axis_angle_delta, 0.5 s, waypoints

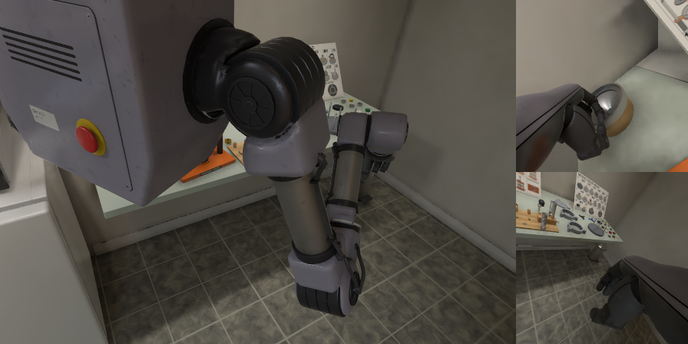R 445 -312 993, 0 3 -100, 100 8 1, 31, tips 15 24 124, 22 69 125, 5 70 126, -11 40 66, -27 38 59. L 444 691 814, 10 10 -99, -57 -81 -13, 0, tips 15 -39 108, 21 -52 109, 5 -44 69, -11 -41 61, -27 -37 55. Base. Camera -289 -374 1479, 73 36 -58, 48 -87 6

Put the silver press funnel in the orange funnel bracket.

right position: 0.0 0.0 0.0; gripper: 3.1; thumb: 0.0 0.0 0.0; index: 0.0 -0.1 0.0; middle: 0.0 0.0 0.0; ring: 0.0 0.0 0.0; little: 0.0 0.0 0.0
left position: -0.1 0.0 2.2; rotation: 0.90 0.38 -0.22 0.1; gripper: 0.0; thumb: 0.4 -1.9 -1.1; index: -0.1 1.7 -1.2; middle: 0.0 0.0 -0.3; ring: 0.0 -0.1 -0.4; little: 0.0 0.0 -0.2
base: 0.0 0.0 0.0
